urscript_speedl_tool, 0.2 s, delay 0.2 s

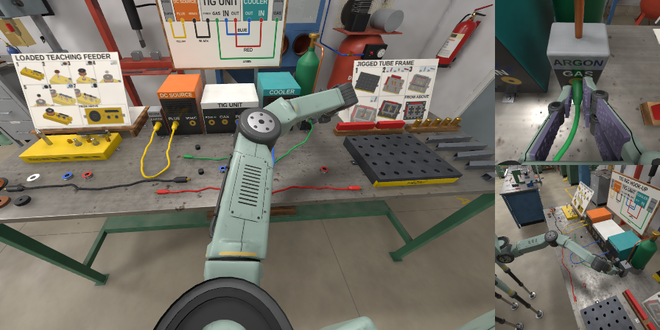R 291 418 729, -6 71 70, 100 0 8, 15. Base. Camera 500, 0 70 71, 100 0 0

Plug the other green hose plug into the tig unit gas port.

speedl(in_tool([0.000, 0.000, 0.000, 0.00, 0.00, 0.00]), a=5)
rq_move(192)
set_base([0.000, 0.000, 0.00])
